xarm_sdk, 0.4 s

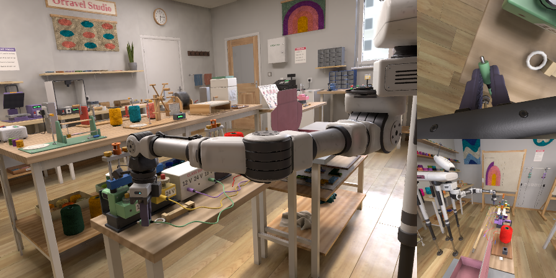R 806 255 64, 6 3 -100, 38 -93 0, 13. Camera 288 826 445, 45 -87 -21, -89 -45 -7
arm.set_servo_cartesian([805.8, 254.5, 64.1, -179.9, -3.7, 22.2])
arm.set_gripper_position(97)

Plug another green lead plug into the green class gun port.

arm.set_servo_cartesian([824.7, 253.5, 73.5, -179.9, -3.5, 4.8])
arm.set_gripper_position(3)
